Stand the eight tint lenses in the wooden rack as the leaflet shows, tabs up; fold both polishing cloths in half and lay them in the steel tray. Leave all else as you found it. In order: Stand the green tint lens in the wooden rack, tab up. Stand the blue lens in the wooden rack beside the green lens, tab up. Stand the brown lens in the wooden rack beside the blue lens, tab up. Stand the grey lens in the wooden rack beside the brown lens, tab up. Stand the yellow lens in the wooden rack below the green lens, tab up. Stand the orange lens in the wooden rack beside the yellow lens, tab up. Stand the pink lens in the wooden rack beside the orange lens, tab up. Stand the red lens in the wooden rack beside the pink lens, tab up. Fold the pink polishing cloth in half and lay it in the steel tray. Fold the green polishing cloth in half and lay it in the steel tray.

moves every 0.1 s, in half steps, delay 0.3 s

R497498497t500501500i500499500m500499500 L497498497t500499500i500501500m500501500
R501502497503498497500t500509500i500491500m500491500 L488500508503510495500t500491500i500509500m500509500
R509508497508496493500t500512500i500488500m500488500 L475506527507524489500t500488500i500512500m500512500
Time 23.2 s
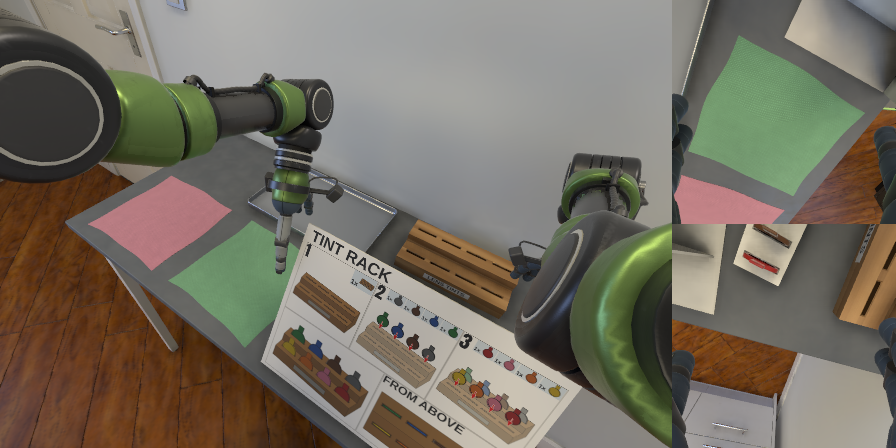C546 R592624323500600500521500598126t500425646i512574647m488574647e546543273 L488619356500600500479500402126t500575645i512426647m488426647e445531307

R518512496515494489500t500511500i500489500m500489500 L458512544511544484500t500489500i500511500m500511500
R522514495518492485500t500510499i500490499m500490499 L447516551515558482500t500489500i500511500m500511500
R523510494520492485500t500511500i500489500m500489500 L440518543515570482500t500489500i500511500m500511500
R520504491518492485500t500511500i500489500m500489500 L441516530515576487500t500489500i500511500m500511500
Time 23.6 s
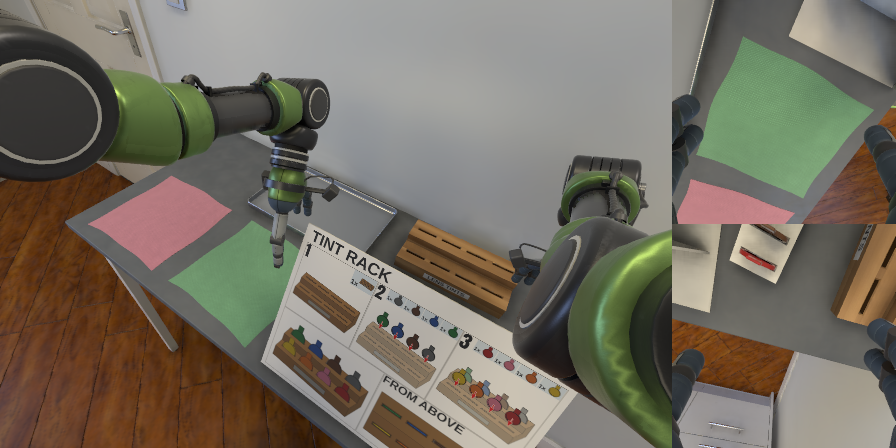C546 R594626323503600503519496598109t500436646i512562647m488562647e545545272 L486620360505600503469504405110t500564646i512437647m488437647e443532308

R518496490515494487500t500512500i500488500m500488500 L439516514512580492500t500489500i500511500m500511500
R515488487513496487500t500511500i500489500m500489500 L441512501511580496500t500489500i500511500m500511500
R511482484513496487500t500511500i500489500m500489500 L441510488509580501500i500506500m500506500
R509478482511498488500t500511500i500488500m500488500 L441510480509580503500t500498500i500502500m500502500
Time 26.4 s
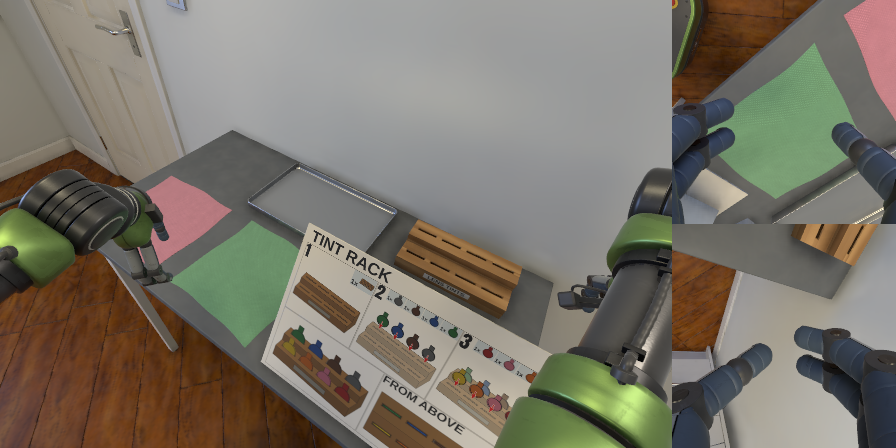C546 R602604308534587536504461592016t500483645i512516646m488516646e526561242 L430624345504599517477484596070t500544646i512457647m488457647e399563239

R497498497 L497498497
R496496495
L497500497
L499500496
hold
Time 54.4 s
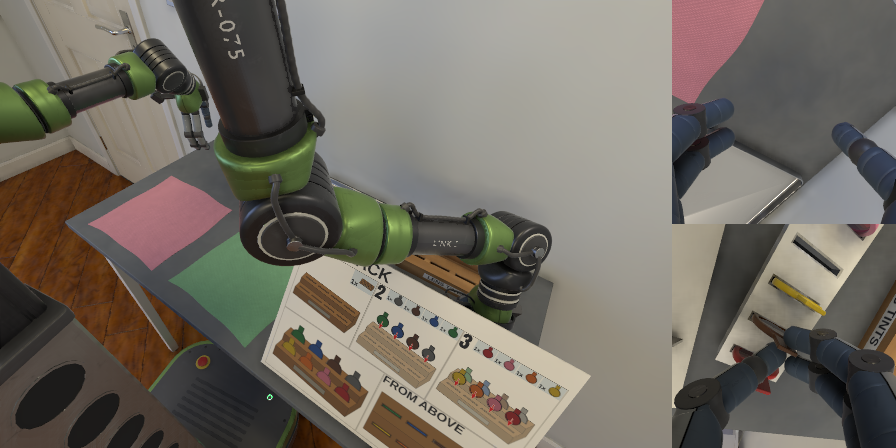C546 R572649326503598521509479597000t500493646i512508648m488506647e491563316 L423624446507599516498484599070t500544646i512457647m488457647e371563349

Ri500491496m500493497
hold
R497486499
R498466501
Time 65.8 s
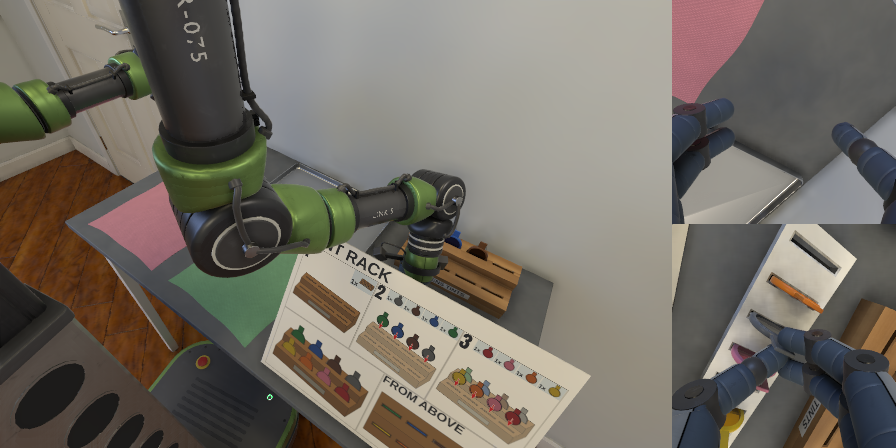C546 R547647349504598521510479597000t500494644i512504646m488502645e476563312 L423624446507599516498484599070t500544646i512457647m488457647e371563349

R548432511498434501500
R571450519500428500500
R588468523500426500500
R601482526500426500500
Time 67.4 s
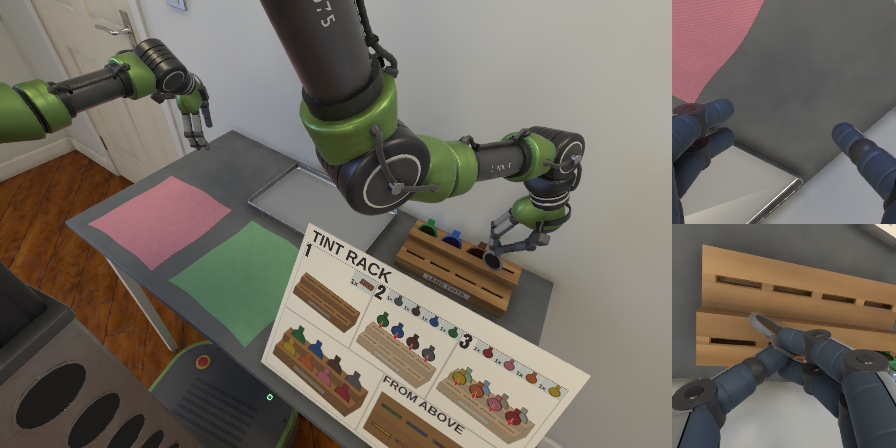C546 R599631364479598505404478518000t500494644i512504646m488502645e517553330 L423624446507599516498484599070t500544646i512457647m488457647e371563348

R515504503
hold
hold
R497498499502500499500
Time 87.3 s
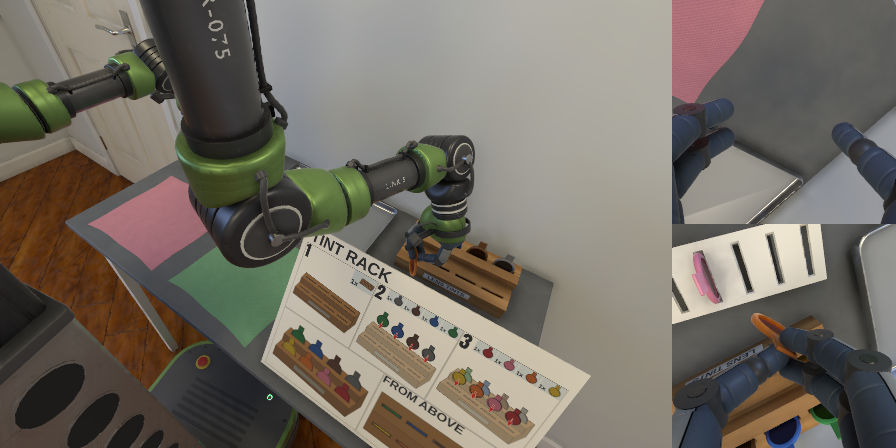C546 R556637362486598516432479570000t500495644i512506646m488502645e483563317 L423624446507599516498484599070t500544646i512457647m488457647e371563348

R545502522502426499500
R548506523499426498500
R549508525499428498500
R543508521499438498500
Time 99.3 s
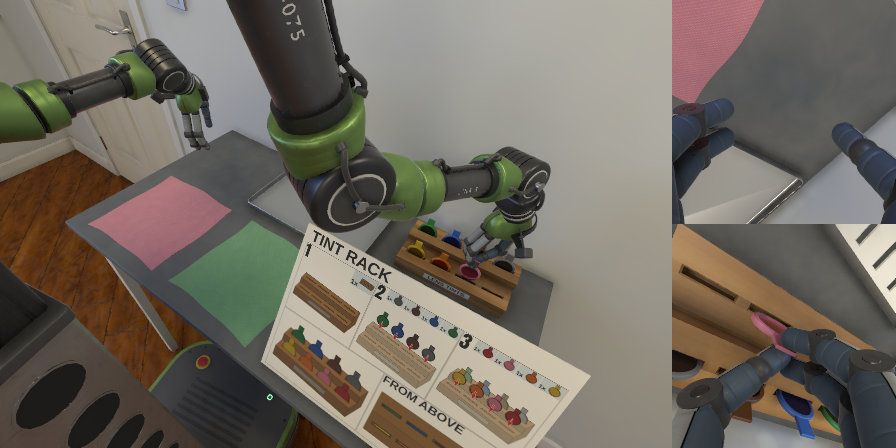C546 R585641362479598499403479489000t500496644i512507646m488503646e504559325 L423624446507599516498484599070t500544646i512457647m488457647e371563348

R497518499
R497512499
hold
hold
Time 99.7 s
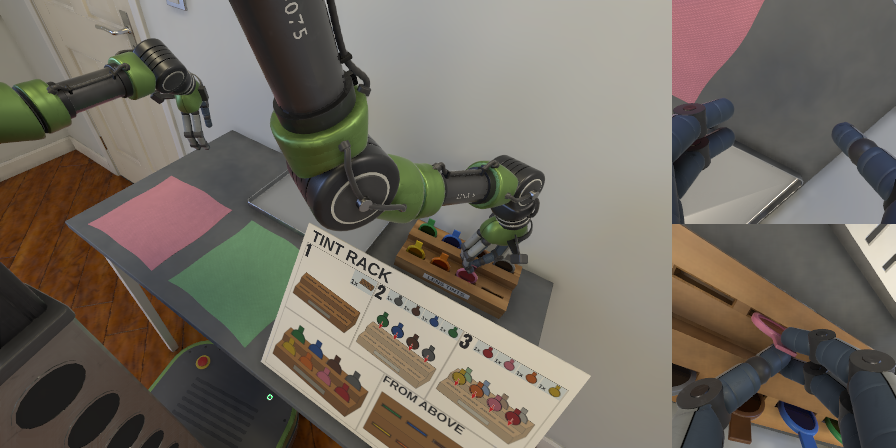C546 R585645362479598499403479489000t500496644i512507646m488503646e505559326 L423624446507599516498484599070t500544646i512457647m488457647e371563348

hold
R499498498
hold
Rt500506498i500494498m500495498
Rt500502499i500498499m500498499
Rt500499500i500501500m500501500
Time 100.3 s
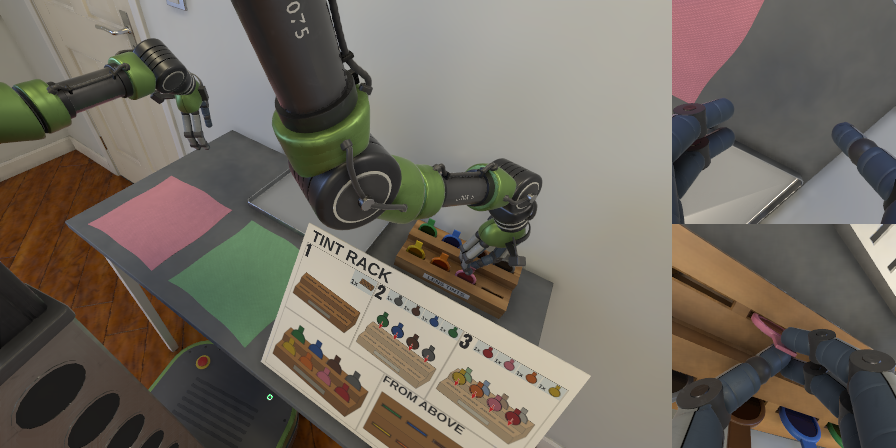C546 R585646362479598499403479489000t500496644i512507646m488503646e506559326 L423624446507599516498484599070t500544646i512457647m488457647e371563348

Rt500498500i500502500m500502500
Rt500497500i500503500m500504500
Rt500496500i500504500m500504500
Rt500488500i500510500m500510500
Rm500509500
Rt500492500i500505500m500508500
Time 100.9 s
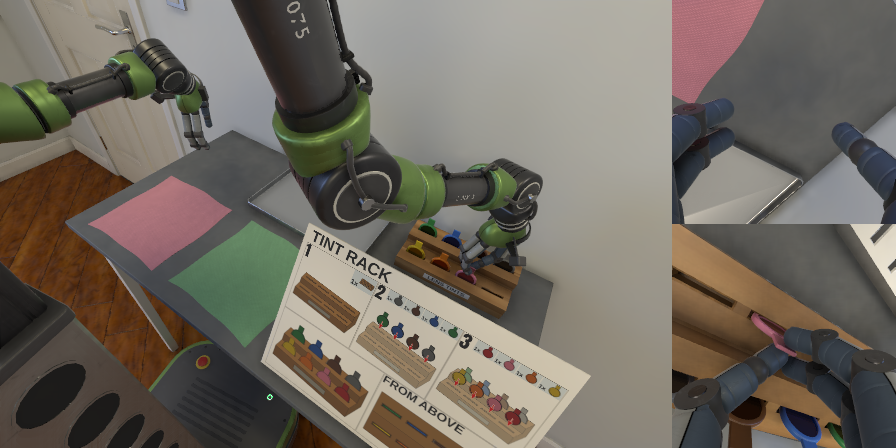C546 R585646362479598499403479489000t500493645i512510646m488506646e506558326 L423624446507599516498484599070t500544646i512457647m488457647e371563348

Rt500497501i500500501
R497494499m500502501
R497476499500502500500
R498456497500508500500
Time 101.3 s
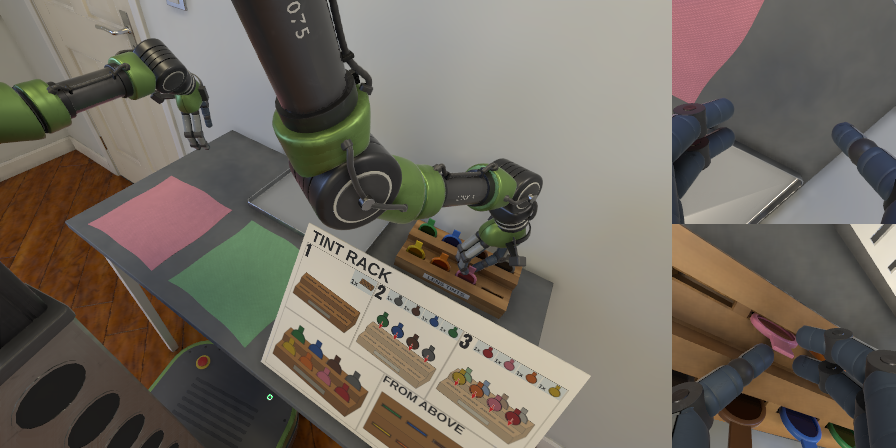C546 R585646362479598499403479489016t500483645i512518646m488515646e506558326 L423624446507599516498484599070t500544646i512457647m488457647e371563348

R497448490500528500500
R495450480500548500500
R492462467500564500500
R491472452500570500500
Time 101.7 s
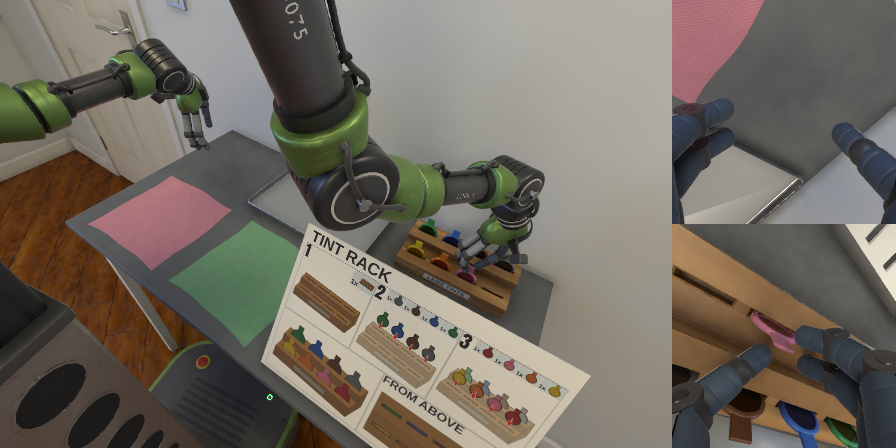C546 R585642361479598500403479492016t500482646i512516647m488516647e504559325 L423624446507599516498484599070t500544646i512457647m488457647e371563348

R488484440500572500500
R488490433500574500500
R485494427498574501500
R484496426498574501500
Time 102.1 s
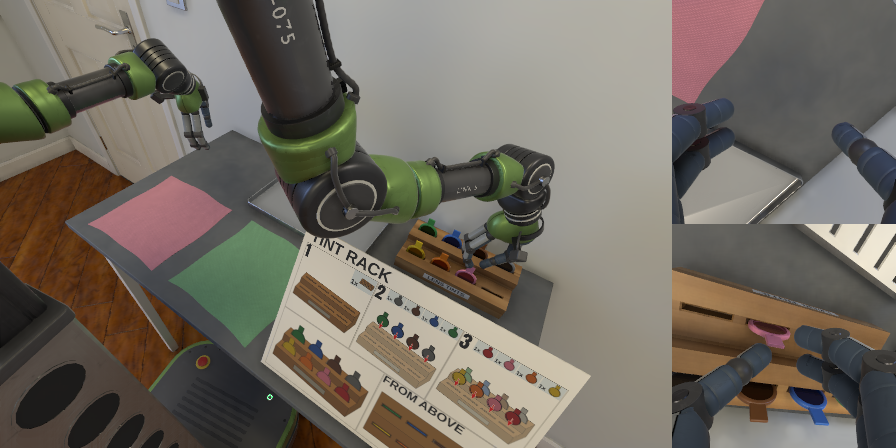C546 R584636356480598507405479524016t500482646i512516647m488516647e500560323 L423624446507599516498484599070t500544646i512457647m488457647e371563348

R486496425498574501500
R484498426500574500500
R486498429500574500500
R486500429500574500500
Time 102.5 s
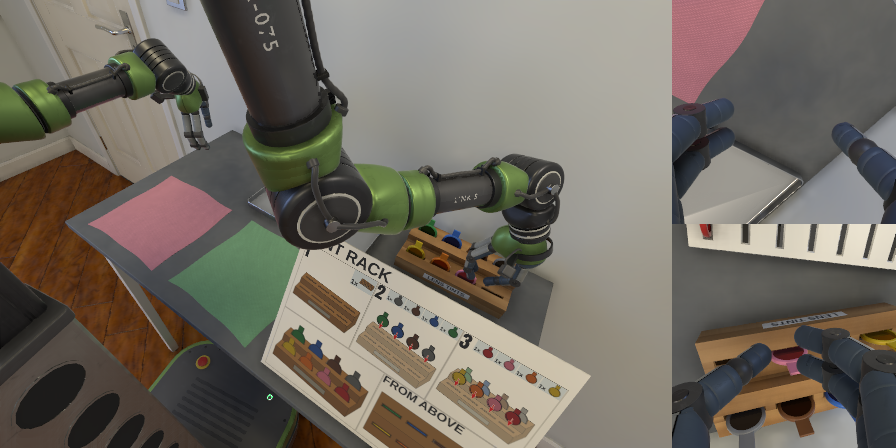C546 R582635345484598515423478561016t500482646i512516647m488516647e497561319 L423624446507599516498484599070t500544646i512457647m488457647e371563348

R486502429498574501500
R486504429498574501500
R485514435498572501500
R486524441498570501500
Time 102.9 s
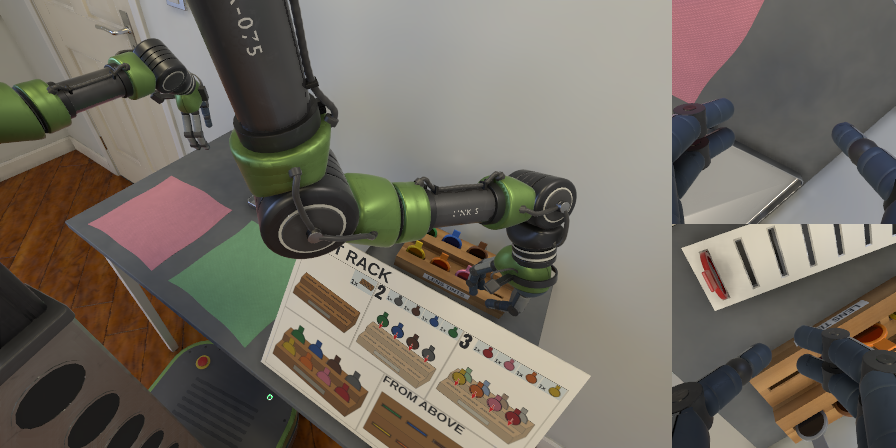C546 R580635334491598520454478586016t500482646i512516647m488516647e494562317 L423624446507599516498484599070t500544646i512457647m488457647e371563348

R489532453498562501500
R491534466498550501500
R494524478499532498500
hold
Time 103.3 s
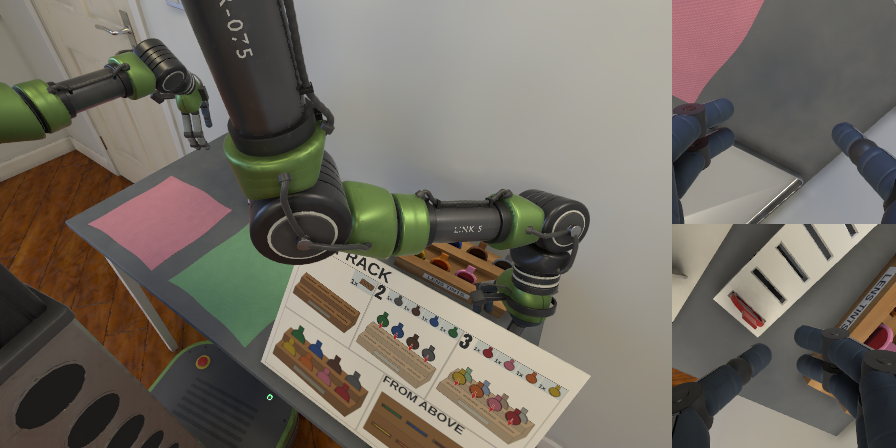C546 R578639323500598522496478598016t500482646i512516647m488516647e494562316 L423624446507599516498484599070t500544646i512457647m488457647e371563349

R497504495
R499500498500502500500
hold
hold
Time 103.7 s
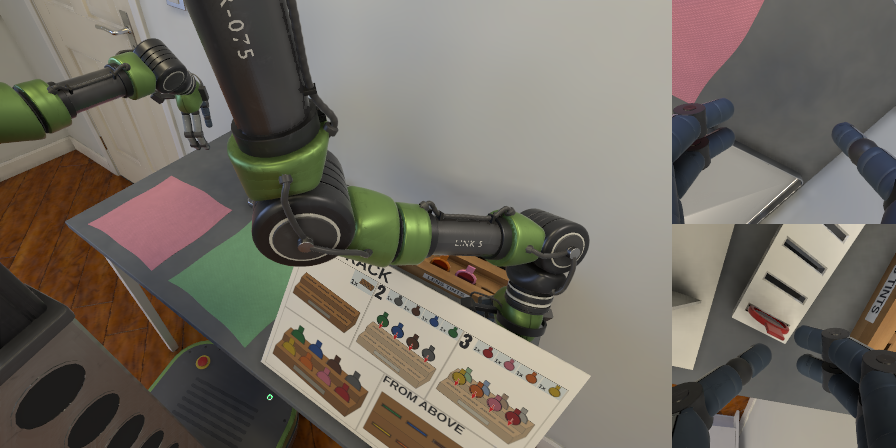C546 R578642320504598521510479597016t500482646i512516647m488516647e495562315 L423624446507599516498484599070t500544646i512457647m488457647e371563349

R497498499
hold
R496500498
R496512498
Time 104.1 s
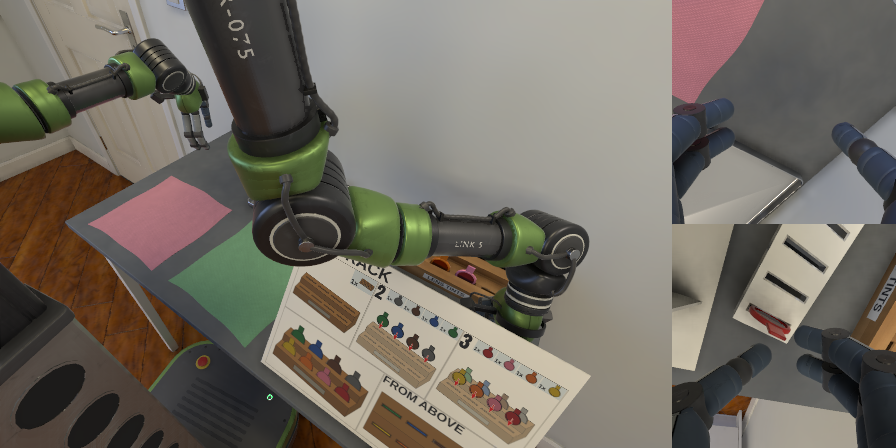C546 R578642320503598521510479597016t500482646i512516647m488516647e495562315 L423624446507599516498484599070t500544646i512457647m488457647e371563349

R496526498
R496534498500498500500
R497534499
R497524499
R497514499500500500500
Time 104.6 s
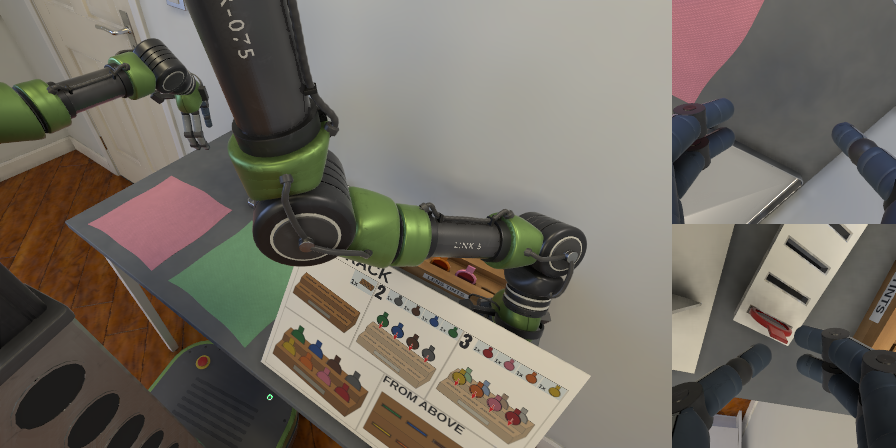C546 R578645320503598521510479597016t500482646i512516647m488516647e496562315 L423624446507599516498484599070t500544646i512457647m488457647e371563349

hold
Rt500505500i500495500m500495500
Rt500506500i500494500m500494500
Rt500506500
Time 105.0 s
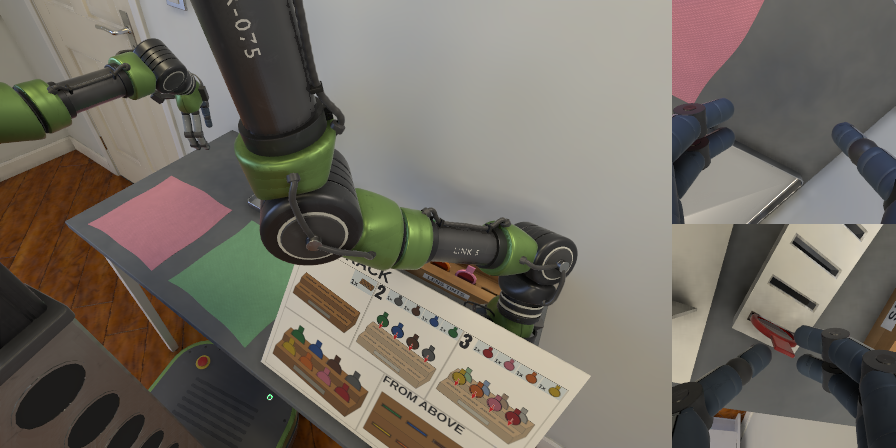C546 R578649320503598521509479597016t500482646i512516647m488516647e497562316 L423624446507599516498484599070t500544646i512457647m488457647e371563349

Rt500506500i500494500m500494500
Rt500506500i500494500m500494500
Rt500506500i500494500m500494500
Rt500503499i500497499m500497499
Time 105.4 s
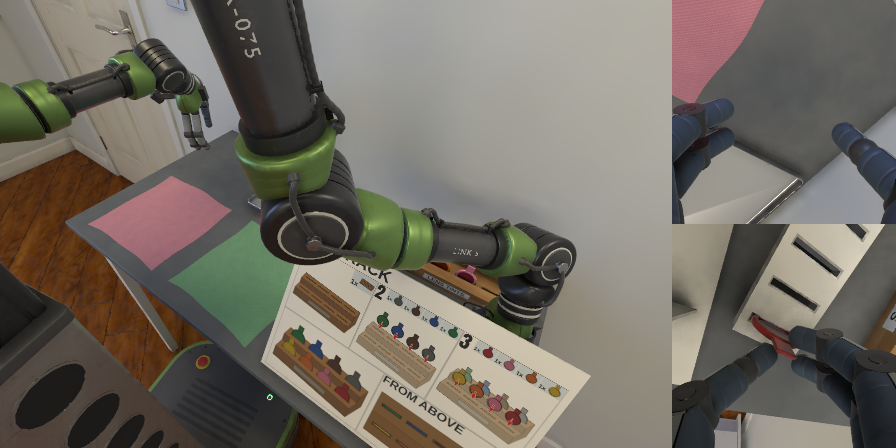C546 R578649320503598521509479597005t500488646i512511647m488511647e497562316 L423624446507599516498484599070t500544646i512457647m488457647e371563348

Rt500506496i500495497m500495497
Rt500509494i500492495m500494496
Rt500510495i500491496m500494497
Rt500508497
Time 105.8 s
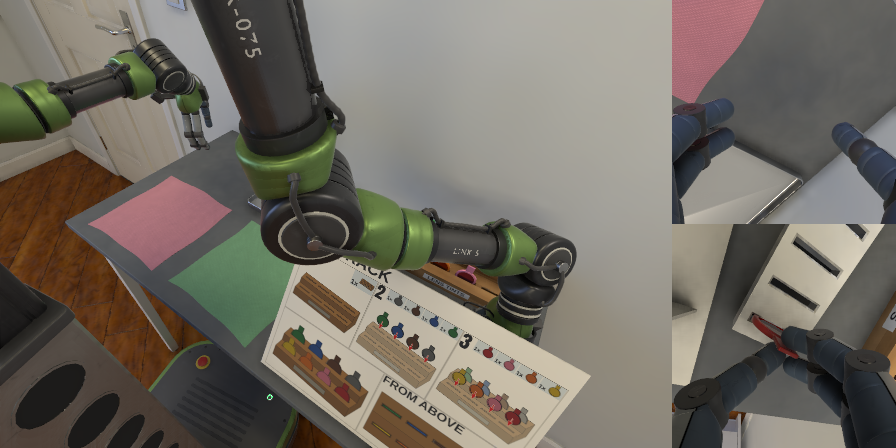C546 R578649320503598521509479597000t500493646i512507647m488505647e497562316 L423624446507599516498484599070t500544646i512457647m488457647e371563349

hold
Rt500507497
R499486498
R499464498500498500500m500495498
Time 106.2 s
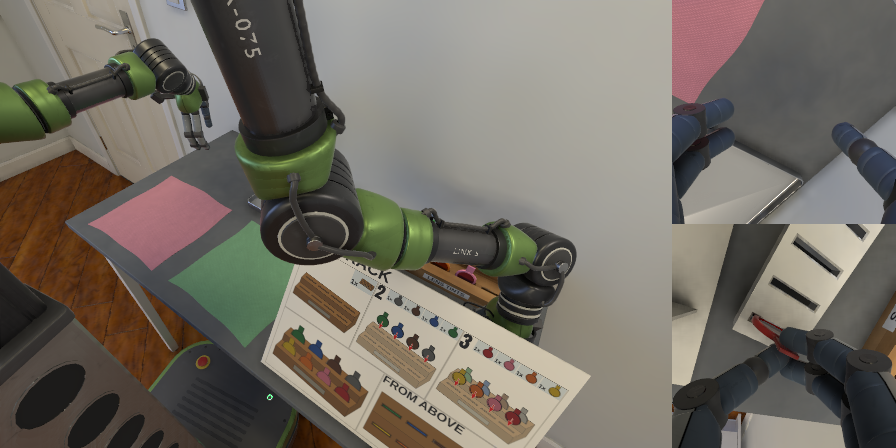C546 R578649320503598521509479597000t500495644i512506646m488503645e497562316 L423624446507599516498484599070t500544646i512457647m488457647e371563348

R504452507500486500500
R511454519500464500500
R518462531500444500500
R524470537500432500500
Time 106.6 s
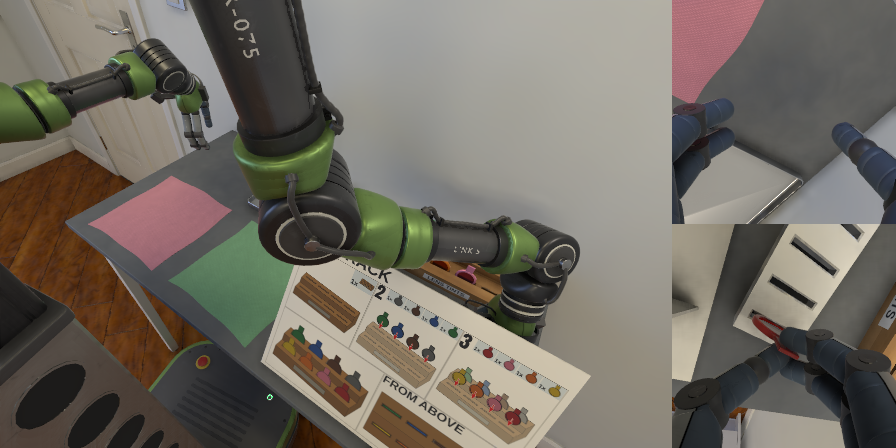C546 R578645320503598521508479597000t500495644i512506646m488503645e496562315 L423624446507599516498484599070t500544646i512457647m488457647e371563349

R526476540500428500500
R527480542500428500500
R529484546502426499500
R530486547502426499500
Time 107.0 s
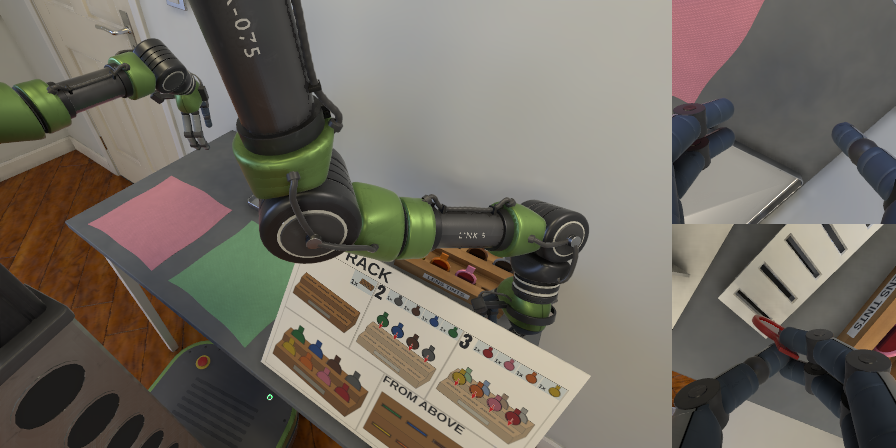C546 R582639327494598520471479593000t500495644i512506646m488503645e497562316 L423624446507599516498484599070t500544646i512457647m488457647e371563349

R529490550502426499500
R529492550502426499500
R530494547501426497500
R527496547499426498500i500491496
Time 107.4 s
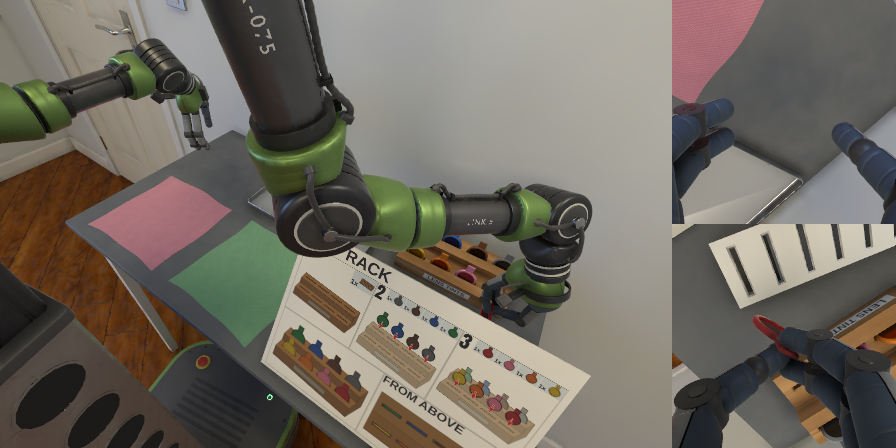C546 R586638333487598517440478577000t500495644i512506646m488503645e500561318 L423624446507599516498484599070t500544646i512457647m488457647e371563348

R527498547499428498500
R527500547500428500500
R529504550502426499500
R530506552502426499500
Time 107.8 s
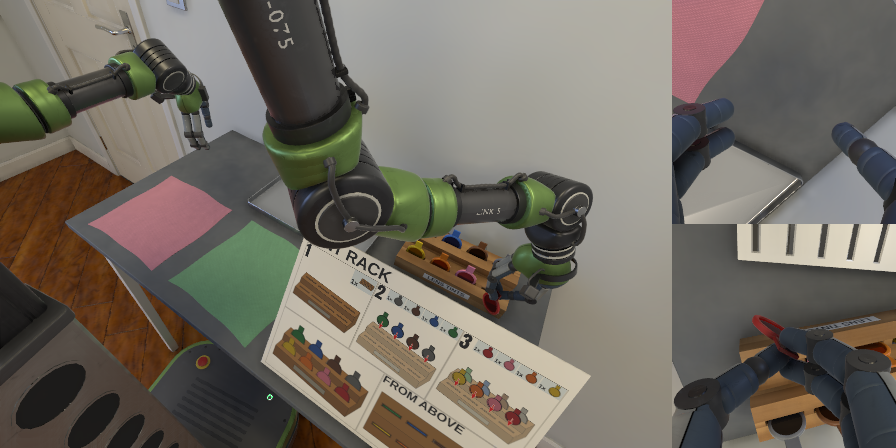C546 R591637341482598510414479546000t500495644i512506646m488503645e505559321 L423624446507599516498484599070t500544646i512457647m488457647e371563348

R529508550502432499500
R525508543502444499500
R518504531500462500500
R510502517500478500500
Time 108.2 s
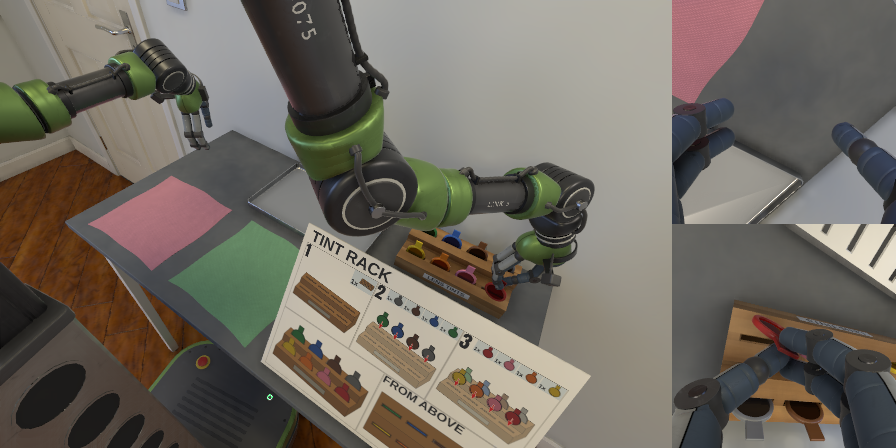C546 R596639349479598503403478508000t500495644i512506646m488503645e511557324 L423624446507599516498484599070t500544646i512457647m488457647e371563348

hold
hold
hold
hold
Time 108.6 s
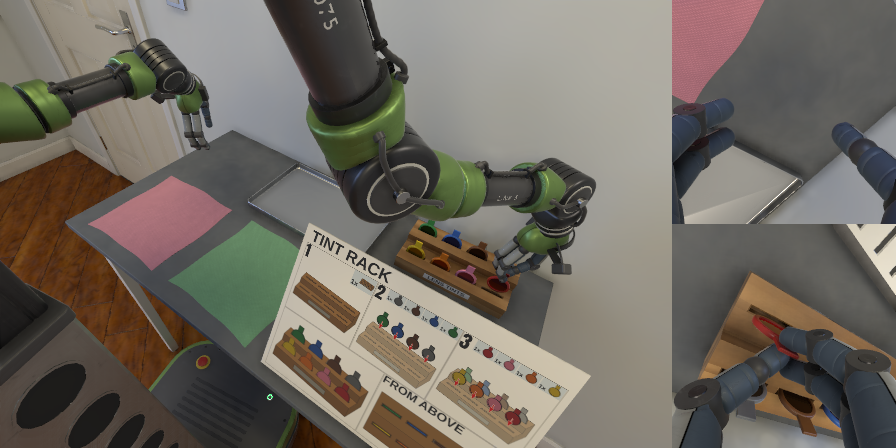C546 R598640353478598499403478491000t500495644i512506646m488503645e515555326 L423624446507599516498484599070t500544646i512457647m488457647e371563348

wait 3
R496496500
hold
hold
R497498499t500506497i500490495
hold
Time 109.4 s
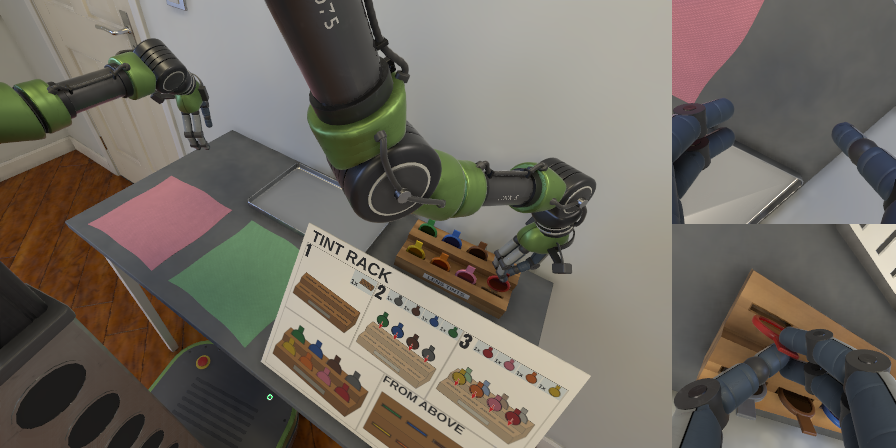C546 R598639353478598499403478491000t500495644i512506646m488503645e515555326 L423624446507599516498484599070t500544646i512457647m488457647e371563348

hold
R498502497500498500500
R497508495
R497514495
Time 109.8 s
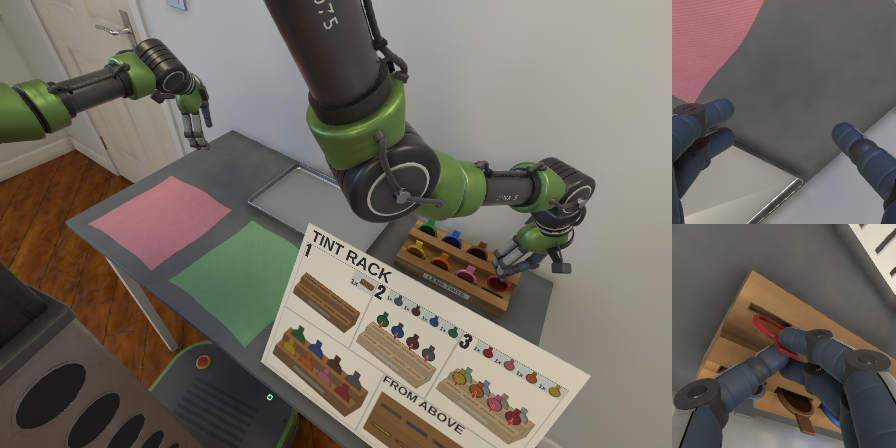C546 R598639354478598499403478491000t500495644i512505646m488503645e515555326 L423624446507599516498484599070t500544646i512457647m488457647e371563348

R498520497499498498500
R498524497
R497526499
R497522499500500500500
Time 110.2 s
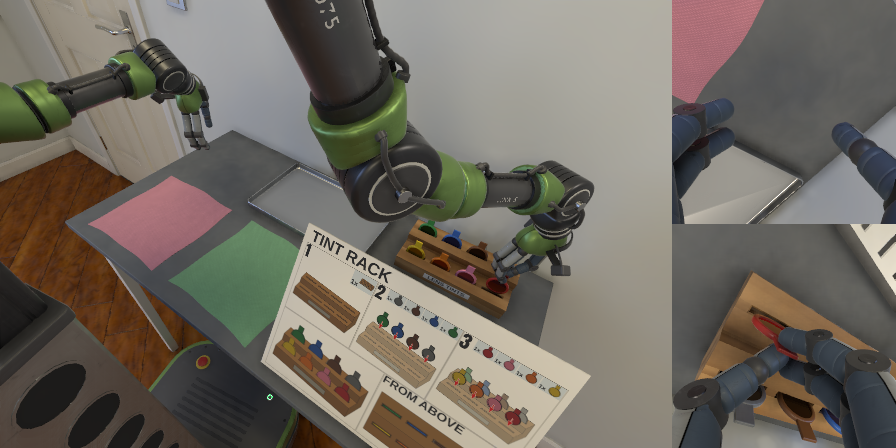C546 R598642353478598499403478490000t500495644i512505646m488503645e516555326 L423624446507599516498484599070t500544646i512457647m488457647e371563348

R497516499
hold
hold
hold
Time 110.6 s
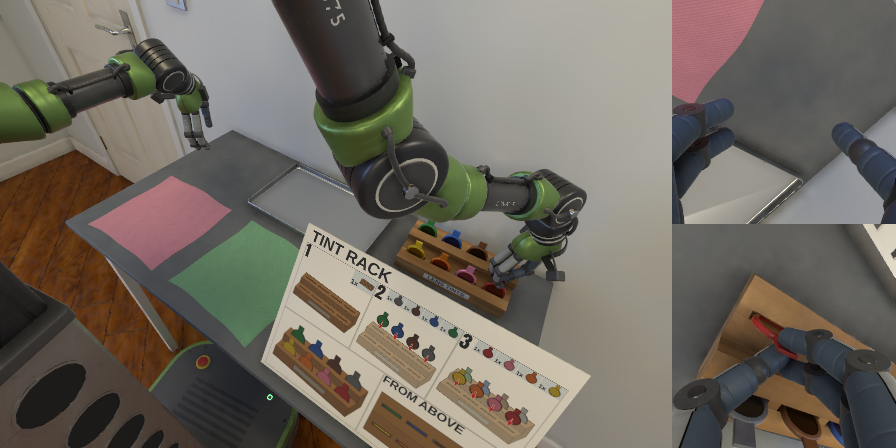C546 R598646353478598498403478490000t500495644i512505646m488503645e518554327 L423624446507599516498484599070t500544646i512457647m488457647e371563348

hold
Rt500503499i500495498m500498499
Rt500499500i500499500m500499500
Rt500498500i500502500m500502500
Rt500497500i500503500m500503500
Rt500497500i500504500m500504500
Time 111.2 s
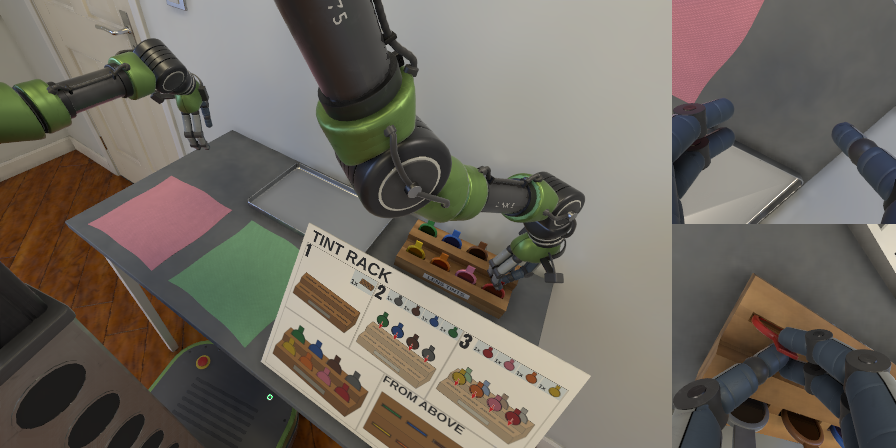C546 R598646353478598498403478490000t500494645i512506646m488503645e518554327 L423624446507599516498484599070t500544646i512457647m488457647e371563348

Rt500491501i500509500m500510501
Rt500491501i500509500m500510501
Ri500506500
Rt500497500m500505501
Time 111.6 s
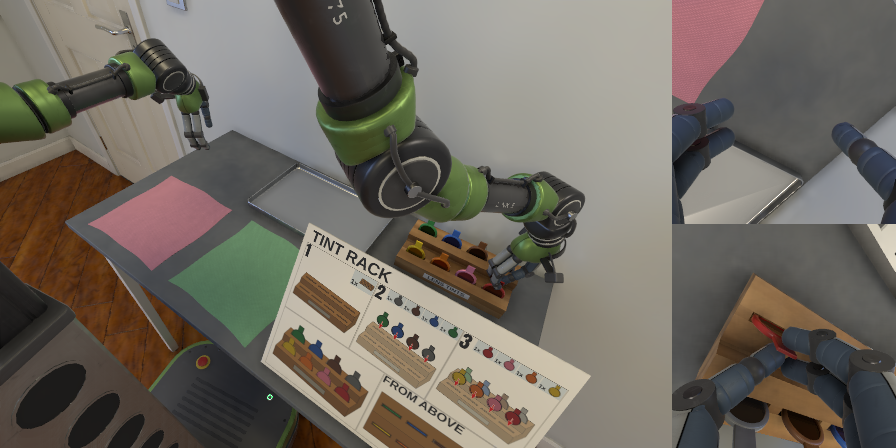C546 R598646353478598498403478490000t500491645i512509646m488506645e518554327 L423624446507599516498484599070t500544646i512457647m488457647e371563348

hold
R497486499
R497464499m500501500
R481440507497498499500t500491500i500509500m500509500 L503496498500504500500
